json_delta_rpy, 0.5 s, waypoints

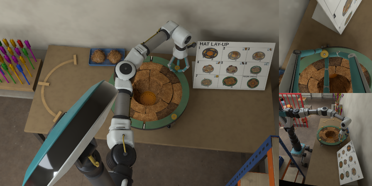R -131 -860 139, 0 0 -100, -11 99 0, 30, tips 0 -21 198, 4 18 195, -18 16 199. Base. Camera -141 180 1748, 11 -46 -88, -98 -18 -2

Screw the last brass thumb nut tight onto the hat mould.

{"arm": {"position": {"x": 4.7, "y": -0.5, "z": 0.1}, "rotation": {"roll": 0.1, "pitch": 0.0, "yaw": 52.3}, "grip": 0.16, "thumb": {"thumb_x": 0.0, "thumb_y": -1.6, "thumb_z": 0.3}, "index": {"index_x": 5.4, "index_y": -4.3, "index_z": 2.4}, "middle": {"middle_x": 0.6, "middle_y": -3.0, "middle_z": 0.5}}, "base": {"forward": -0.1, "left": 0.1, "turn_left": 0.0}}
